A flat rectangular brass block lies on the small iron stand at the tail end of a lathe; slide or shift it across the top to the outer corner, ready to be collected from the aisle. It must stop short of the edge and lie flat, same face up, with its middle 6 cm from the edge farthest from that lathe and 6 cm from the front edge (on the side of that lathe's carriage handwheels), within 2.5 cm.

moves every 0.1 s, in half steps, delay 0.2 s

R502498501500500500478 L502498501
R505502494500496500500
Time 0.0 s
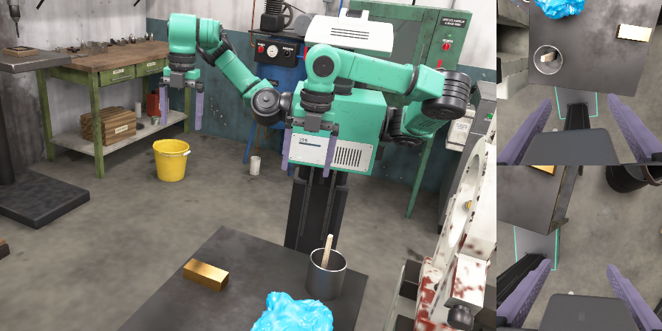C525 R461594496500600500402500519080e474554567 L537599453500600500402500519080e609552467

R510508485500488500500
R518518468500480500500
R525528449499472498500
R531536435501466498500
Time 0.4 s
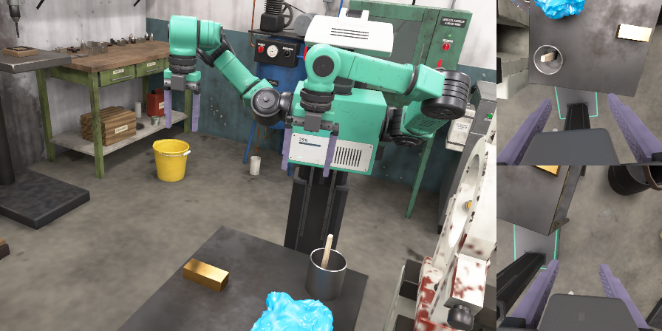C525 R462596493500600500401500511058e471555564 L537599453500600500402500519080e609552467

R531540430501464498500
R533544428499464498500e480500433
R533546428498464499500e490492432
R533546430498464499500e496488430
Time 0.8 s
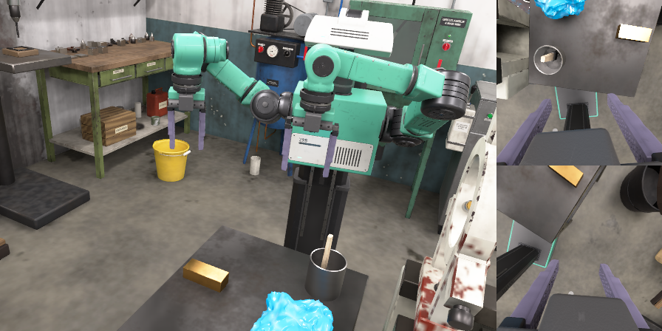C525 R468605477502600502401502485058e465556550 L537599453500600500402500519080e609552467

R533548430499464498500e502486429
R531552430498464499500e507488425
R530554431497464497500e511492426
R530556433497464497500
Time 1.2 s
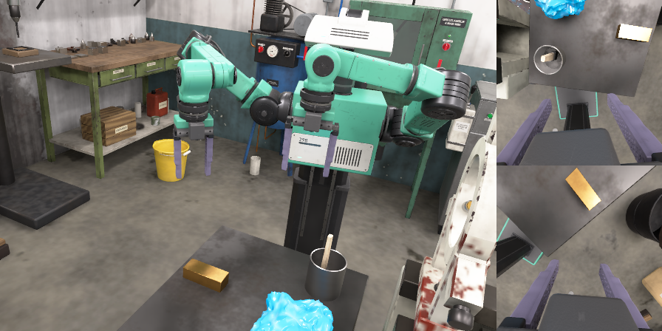C525 R475616462502600504409503459058e466552534 L537599453500600500402500519080e609552467

R529558437499462498500
R528562440499462498500
R527566442497464497500
R525570449497464497500e506538436
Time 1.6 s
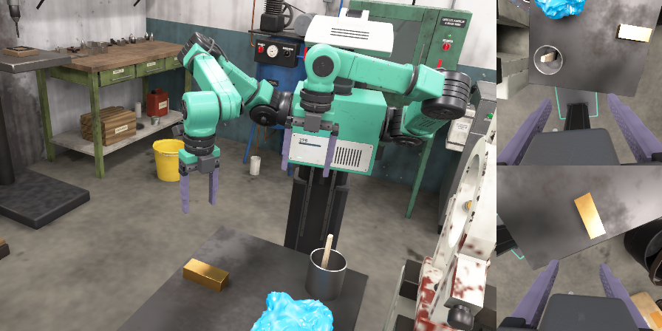C525 R481629448503600505424506436058e469553517 L537599453500600500402500519080e609552468

R520570456498464499500e506542442
R514566464498464499500
R513558473498464499500
R510546485498468499500
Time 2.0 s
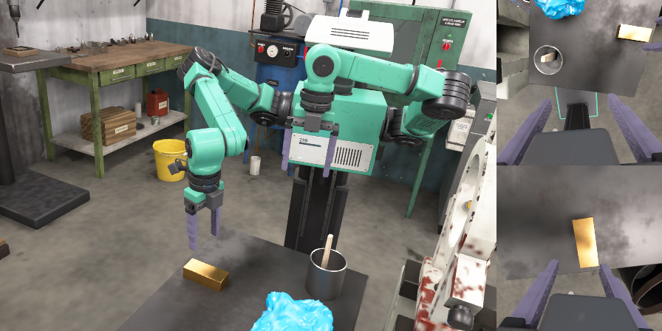C525 R485644438503600506443507418058e471560505 L537599453500600500402500519080e609552468

R506530492498476501500
R503516497498486501500
hold
R502498501500500500500
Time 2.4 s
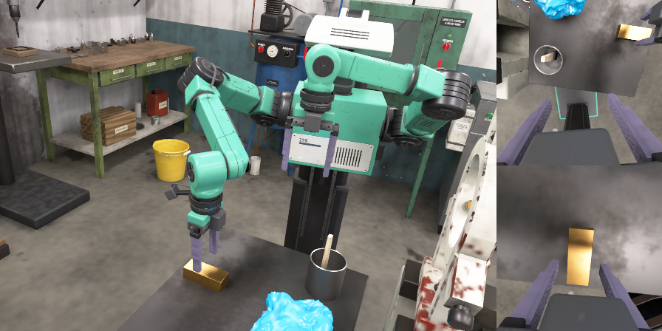C525 R486652436503600507458507409058e472564501 L537599453500600500402500519080e609552468

hold
hold
R502506501
R505518503
R506528505
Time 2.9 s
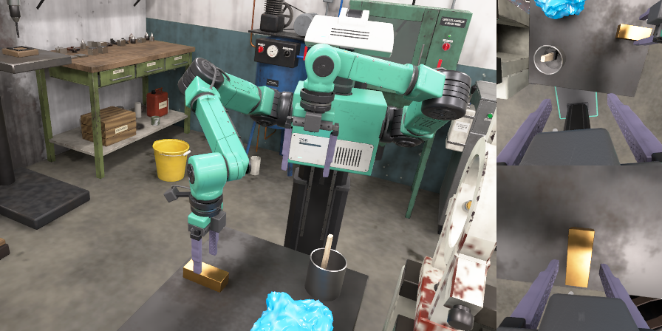C525 R486652436503600506459507409058e473564500 L537599453500600500402500519080e609552468

R504536505
R504534505
R504528505
R503518503
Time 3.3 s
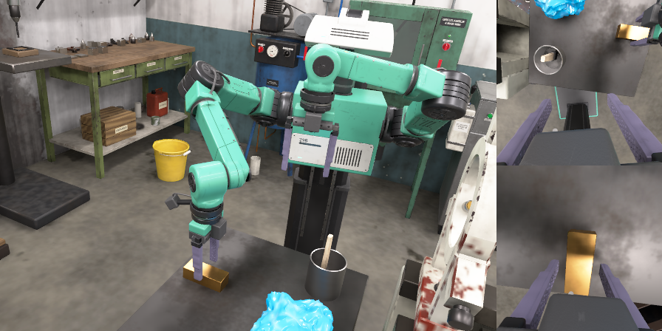C525 R486659436503600507459507409058e473567498 L537599453500600500402500519080e609552468

hold
hold
hold
hold
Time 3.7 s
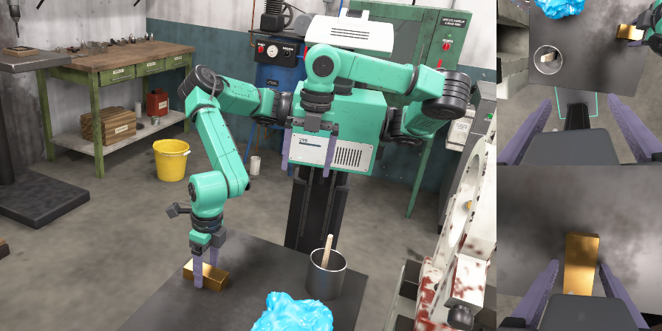C525 R487663436503600507459507409058e473568498 L537599453500600500402500519080e609552468

hold
R503496503
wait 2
R503498503500500500481
hold
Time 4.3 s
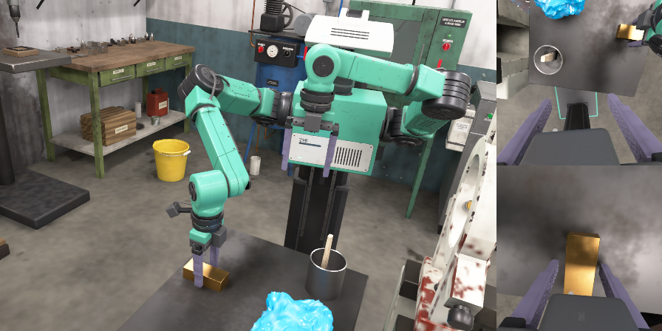C525 R487662437503600506459507409058e473568498 L537599453500600500402500519080e609552468

hold
hold
hold
R506498513500500500497
R510498526
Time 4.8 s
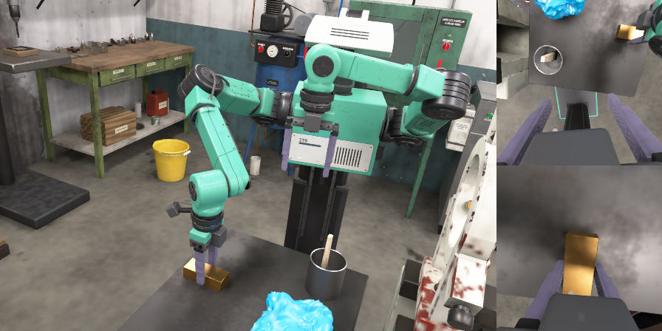C525 R487662436503600506459507409041e473568498 L537599453500600500402500519080e609552468

R517498549
R523498572
R530496587
R531496591
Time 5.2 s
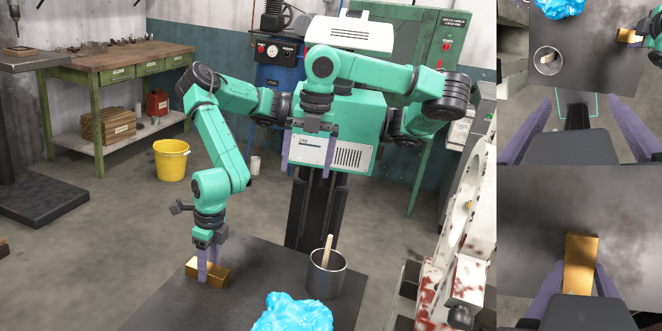C525 R488663442502600505459506409041e469565504 L536599452500600501402500519080e609552468

R531498589
R530498587
R529498583
R528498579
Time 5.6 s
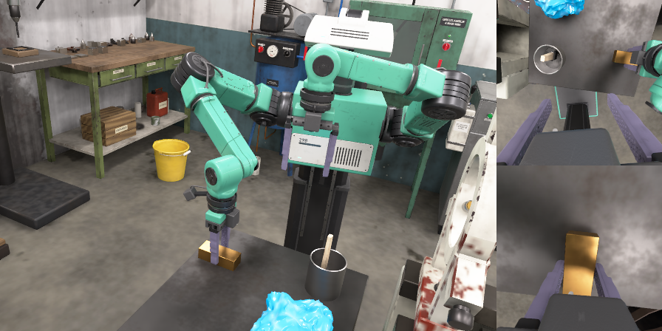C525 R494662457502600504459505409041e465563513 L537599453500600500402500519080e609552468

R524498568 L504498505
R517498551
R512498532
hold
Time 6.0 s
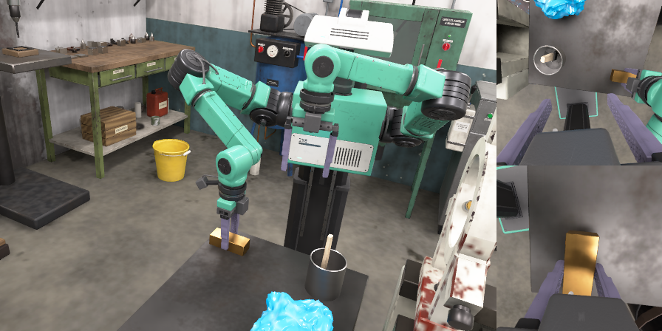C525 R498663472502600504459505409041e462564522 L536599453500600500402500519080e609552467

hold
hold
R503498503500500500500
hold
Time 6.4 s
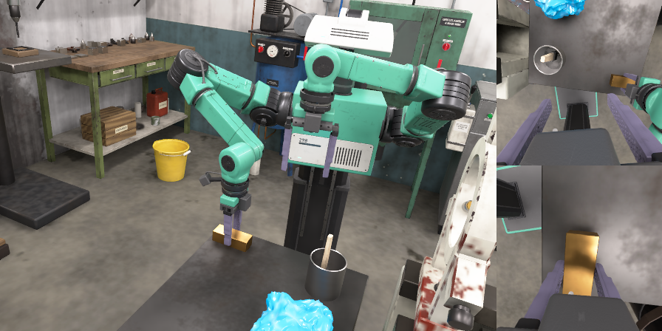C525 R500662475502600505459505409041e461564524 L537599453500600500402500519080e609552467

hold
hold
R502498501500500500500
hold
hold
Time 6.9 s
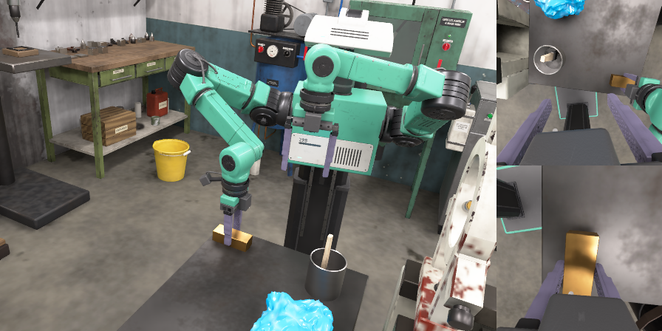C525 R500662475502600504459504409041e461564524 L537599453500600500402500519080e609552467

hold
R502498501500500500522
hold
hold
hold
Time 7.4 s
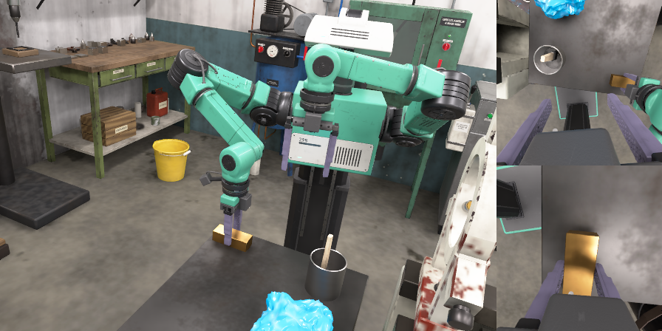C525 R500662475502600503459504409058e461564525 L537599453500600500402500519080e609552467

hold
R501486504504500499500
R501468504506500498500
R501446502
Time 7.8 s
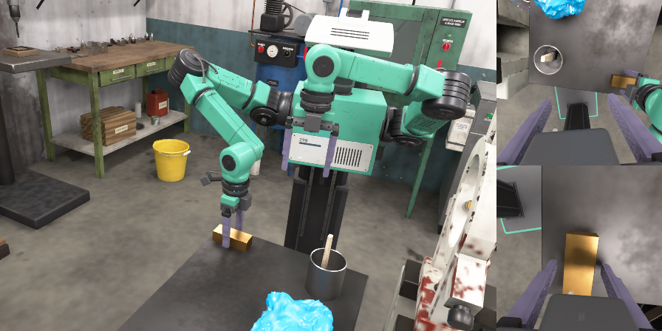C525 R500662475502600505459505409063e461564525 L537599453500600500402500519080e609552467

R499426498
R499424498
R499434498
R500458500
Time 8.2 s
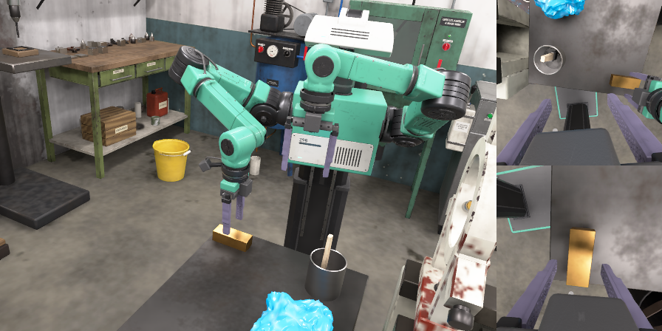C525 R499648475503600506459506409063e461562531 L537599453500600500402500519080e609552467

R502482501
hold
hold
hold
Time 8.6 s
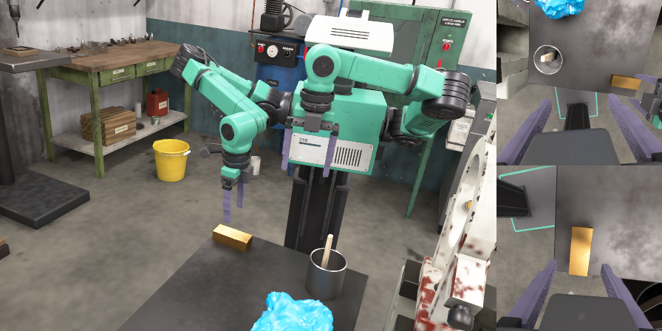C525 R499643474503600506459507409063e461561532 L537599453500600500402500519080e609552467

hold
hold
hold
hold
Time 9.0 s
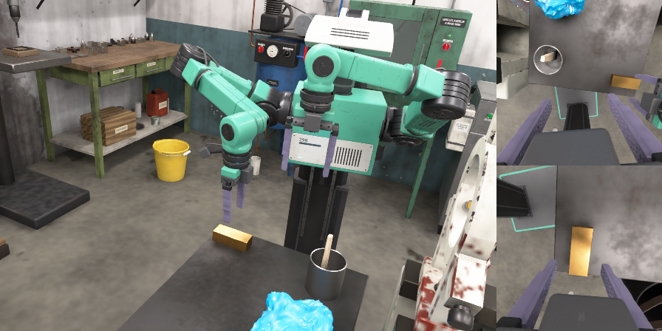C525 R499643474503600506459507409063e461561532 L537599453500600500402500519080e609552467

hold
hold
hold
hold
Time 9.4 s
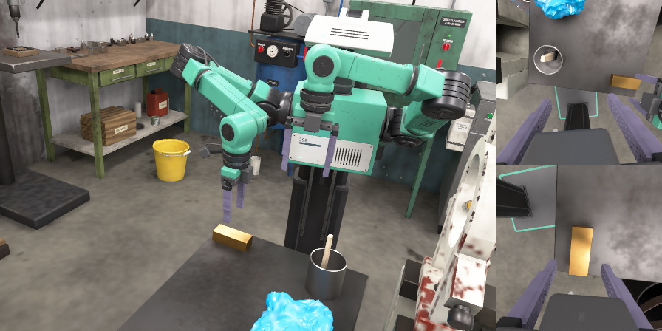C525 R499643474503600506459507409063e461561532 L537599453500600500402500519080e609552467

done
